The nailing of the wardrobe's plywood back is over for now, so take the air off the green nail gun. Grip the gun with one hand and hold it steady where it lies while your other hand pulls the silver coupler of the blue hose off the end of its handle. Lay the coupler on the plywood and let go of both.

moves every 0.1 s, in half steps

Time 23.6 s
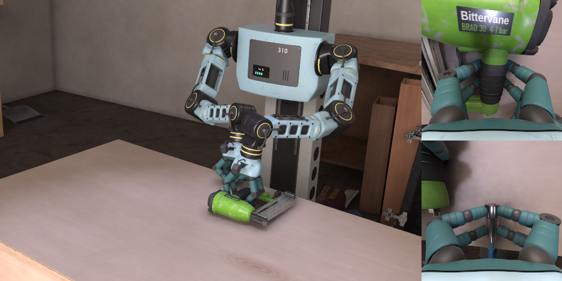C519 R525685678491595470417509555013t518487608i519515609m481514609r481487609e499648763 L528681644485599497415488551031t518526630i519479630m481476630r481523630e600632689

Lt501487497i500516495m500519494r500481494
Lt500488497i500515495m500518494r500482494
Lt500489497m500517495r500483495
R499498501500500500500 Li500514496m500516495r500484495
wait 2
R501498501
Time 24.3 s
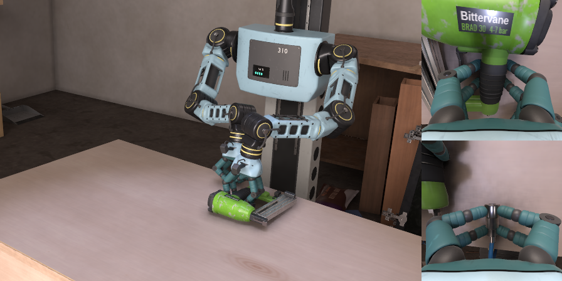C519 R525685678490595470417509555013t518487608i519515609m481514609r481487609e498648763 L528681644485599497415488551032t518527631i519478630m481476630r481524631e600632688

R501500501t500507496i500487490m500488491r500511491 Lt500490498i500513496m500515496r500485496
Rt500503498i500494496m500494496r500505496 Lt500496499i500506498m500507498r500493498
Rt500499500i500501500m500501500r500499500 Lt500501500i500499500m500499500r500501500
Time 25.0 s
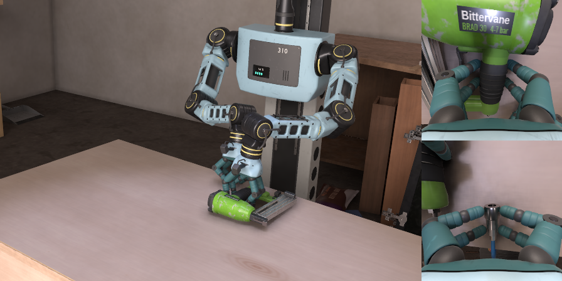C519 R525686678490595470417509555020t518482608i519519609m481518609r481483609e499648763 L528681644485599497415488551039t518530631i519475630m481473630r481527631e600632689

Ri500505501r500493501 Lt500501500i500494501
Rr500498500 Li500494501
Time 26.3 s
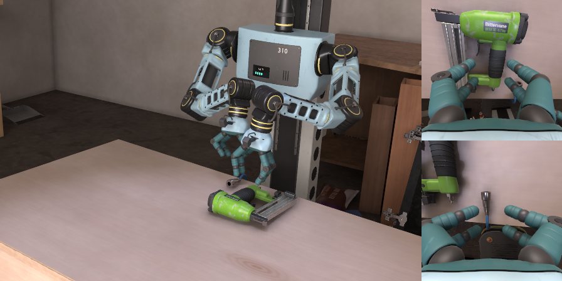C519 R523667686491595471417509555035t518475609i519525610m481525609r481475610e494646763 L535660642484599497415488550051t518532631i519466631m481467631r481532631e605627685

R495484510
hold
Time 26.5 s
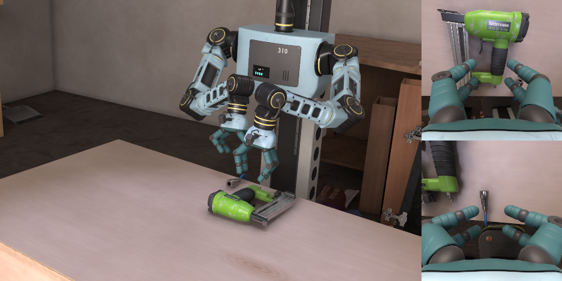C519 R522665687491595471417509555035t518475609i519525610m481525609r481475610e494646763 L536659642484599497415488551049t518532631i519467631m481467631r481532631e605627684

hold
hold
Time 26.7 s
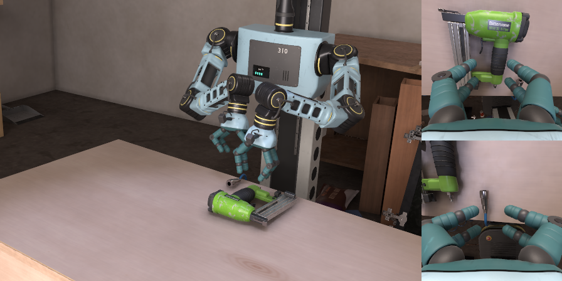C519 R522665687490595471417508556035t518475609i519525610m481525609r481475610e494646763 L536659642485599497415488551049t518532631i519467631m481467631r481532631e605626684

hold
hold
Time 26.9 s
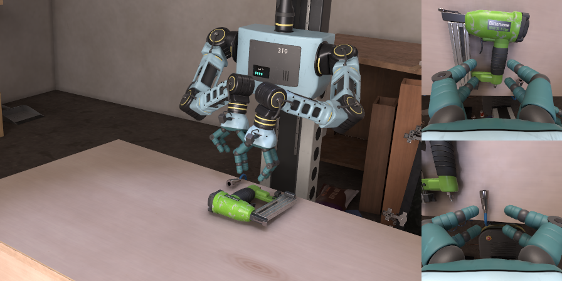C519 R523665687490595471417508556035t518475609i519525610m481525609r481475610e494646763 L536659642485599497415488551049t518532631i519467631m481467631r481532631e605626684

hold
hold
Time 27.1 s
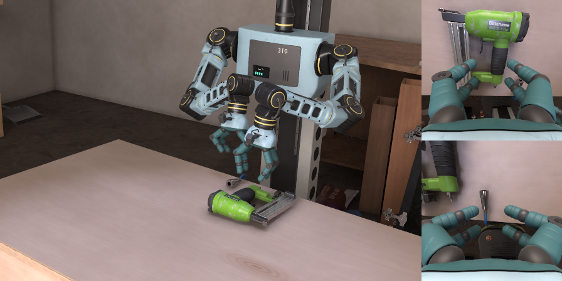C519 R523665687490595471417508556035t518475609i519525610m481525609r481475610e494646763 L536659642485599497415488551049t518532631i519467631m481467631r481532631e605626684

hold
hold
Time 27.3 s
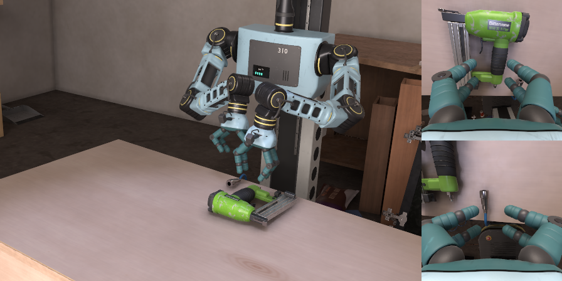C519 R523665687490595471417508556035t518475609i519525610m481525609r481475610e494646763 L536659642485599497415488551049t518532631i519467631m481467631r481532631e605626684

done
